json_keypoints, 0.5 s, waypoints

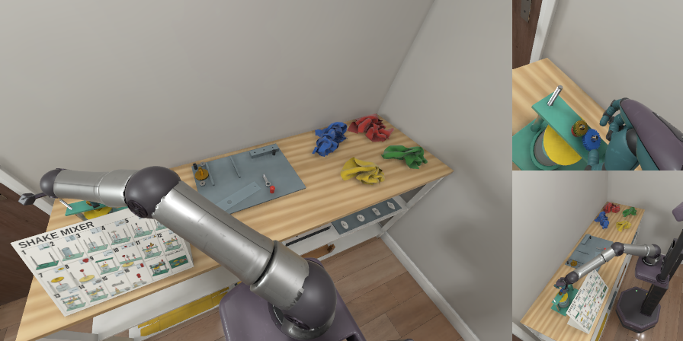R 624 503 194, 1 -1 -100, 99 12 1, 25, tips 16 19 107, 16 74 108, 6 43 70, -10 41 61, -22 40 55. Base. Camera 15 128 833, 61 -25 -75, -37 -93 0
{"arm": {"points": [623.1, 503.5, 314.2, 601.7, 500.1, 194.1, 646.2, 505.6, 194.4], "thumb": [16.3, 18.8, 106.7], "index": [16.3, 74.4, 107.9], "middle": [6.4, 42.8, 69.7], "ring": [-10.1, 40.6, 60.9], "little": [-21.7, 39.7, 55.0]}, "base": [0.0, 0.0, 0.000]}

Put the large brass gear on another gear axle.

{"arm": {"points": [622.8, 503.4, 322.6, 601.4, 500.1, 202.5, 645.7, 505.5, 202.7], "thumb": [16.6, 19.3, 107.7], "index": [16.3, 75.5, 109.9], "middle": [6.4, 43.1, 74.8], "ring": [-10.1, 40.4, 65.8], "little": [-21.3, 39.7, 59.2]}}
